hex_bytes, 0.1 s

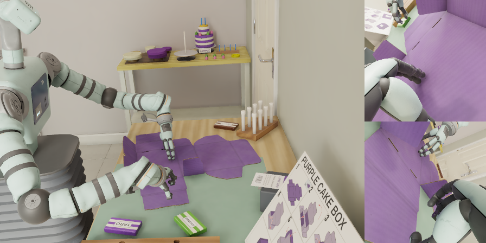R -83 697 1070, 38 91 15, 16 -23 96, 30, tips 13 10 91, 13 68 91, 5 37 62. L -112 721 1370, 2 100 -4, -25 5 97, 81, tips 12 8 102, 18 -89 104, 4 -87 105. Base. Camera 1533, -3 40 92, 100 8 0

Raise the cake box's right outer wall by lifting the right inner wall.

7F278D81A800800800A1F80080080080080080080080080080080080080080080000F8008008008008008007FF7F47FF800800800
